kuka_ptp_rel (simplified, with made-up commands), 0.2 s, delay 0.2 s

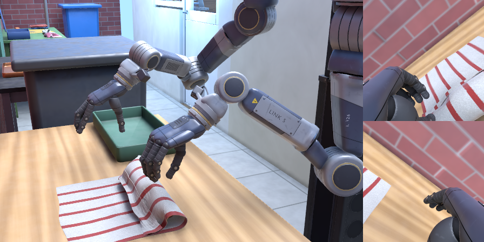R joints 52 50 -76 100 25 -71 37, 561 -204 913, 12 1 -99, 99 0 12, 96, tips 15 -12 123, 21 106 124, 4 106 125, -13 107 122, -28 103 103. L joints 20 11 -43 115 -12 -77 24, 487 106 905, 22 -1 -98, -98 0 -22, 27, tips 15 -26 124, 21 -67 126, 4 -68 125, -13 -68 122, -28 -70 109. Torso joints 581. Base. Camera 724 870 1287, -33 -89 -31, -94 35 0

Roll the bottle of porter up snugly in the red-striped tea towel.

R: PTP_REL {A1 0.25, A2 -0.19, A3 -0.11, A4 0.02, A5 -0.30, A6 0.41, A7 -0.14}
R: GRIP(95.9)
L: PTP_REL {A1 -4.33, A2 -5.80, A3 -3.79, A4 -2.94, A5 -14.07, A6 6.26, A7 10.10}
L: GRIP(26.5)
